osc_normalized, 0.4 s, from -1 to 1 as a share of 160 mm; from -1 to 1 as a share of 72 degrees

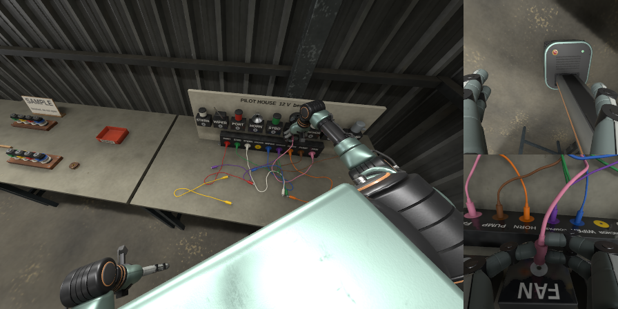R 480 -570 175, 17 -9 -98, 46 89 0, 6, tips 0 -12 128, 12 10 130, -12 11 130. L 232 246 132, 0 -1 -100, -9 -100 1, 126, tips 0 75 145, 12 -74 147, -12 -74 147. Base. Head -26 53. Camera 118 -34 799, 54 -26 -80, -44 -90 0

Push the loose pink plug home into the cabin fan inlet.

[0.072, -0.048, 0.003, 0.000, 0.000, 0.000, 1.00, 0.000, 0.000, 0.000, 0.000, 0.000, 0.000, 0.000, 0.000, 0.000, 0.000, 0.000, 0.000, 0.000, 0.000, 0.000, -1.00, 0.000, 0.000, 0.000, 0.000, 0.000, 0.000, 0.000, 0.000, 0.000, 0.000, 0.000, 0.000, 0.000, 0.000]
